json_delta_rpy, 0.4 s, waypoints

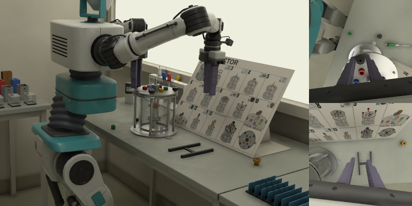R 459 -270 231, 0 0 -100, -14 -99 0, 35. L 299 47 207, 1 0 -100, 81 59 0, 33. Base. Camera -644 -1647 607, 51 83 -24, 86 -52 4

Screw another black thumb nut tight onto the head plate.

{"right": {"position": {"x": -0.1, "y": -0.1, "z": -0.4}}, "left": {"position": {"x": -0.6, "y": 0.0, "z": -0.2}, "rotation": {"roll": 0.0, "pitch": 0.0, "yaw": 52.6}}, "base": {"forward": -0.1, "left": 0.0, "turn_left": 0.0}}
